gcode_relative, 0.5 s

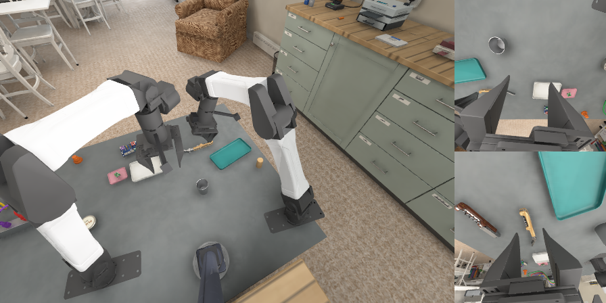R 440 -92 60, -3 33 -94, -99 -13 -1, 46. L 262 70 158, 0 2 -100, -2 100 2, 75. Camera -88 -21 638, 59 -17 -79, -28 -96 0

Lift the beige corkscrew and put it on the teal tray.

T1 G91 G1 X5.2 Y1.5 Z-5.0 A0.7 B-0.8 C1.6 S46.0
